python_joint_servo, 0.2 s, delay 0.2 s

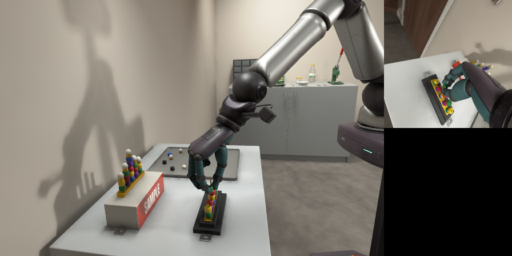R joints -18 40 5 85 -15 19 15, 640 245 88, 0 0 -100, 94 33 0, 7, tips 14 34 124, 24 55 125, 6 56 125, -10 43 56, -22 42 51. Torso joints 633. Base. Camera 691 768 365, -3 -96 -26, -100 5 -5
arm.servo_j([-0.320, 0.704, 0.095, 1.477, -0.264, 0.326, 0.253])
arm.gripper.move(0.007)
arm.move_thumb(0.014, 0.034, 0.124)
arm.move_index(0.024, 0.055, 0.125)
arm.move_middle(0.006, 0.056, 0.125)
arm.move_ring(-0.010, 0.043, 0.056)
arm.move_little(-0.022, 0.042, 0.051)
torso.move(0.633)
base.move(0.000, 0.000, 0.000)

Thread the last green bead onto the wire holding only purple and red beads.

arm.servo_j([-0.327, 0.722, 0.086, 1.478, -0.267, 0.306, 0.259])
arm.gripper.move(0.000)
arm.move_thumb(0.016, 0.042, 0.122)
arm.move_index(0.023, 0.050, 0.123)
arm.move_middle(0.006, 0.053, 0.124)
arm.move_ring(-0.011, 0.043, 0.055)
arm.move_little(-0.021, 0.042, 0.050)
